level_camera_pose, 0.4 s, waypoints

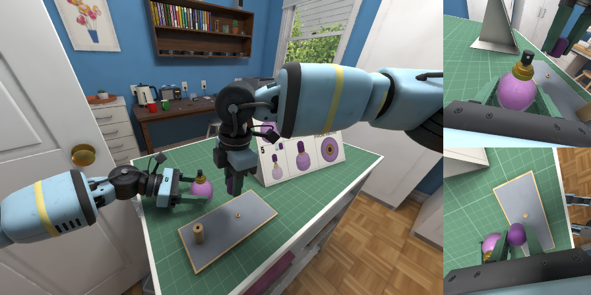R 28 272 277, 0 100 0, 40 0 -92, 32. L -61 339 331, 94 30 18, 19 -1 -98, 70. Base. Camera 372, 0 50 87, 100 0 0
R507568319500600500540500408032 L485585333594530518519499402070 B500500500

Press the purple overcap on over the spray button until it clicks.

R491561329500600500540500408000 L485585333594530517519499402061
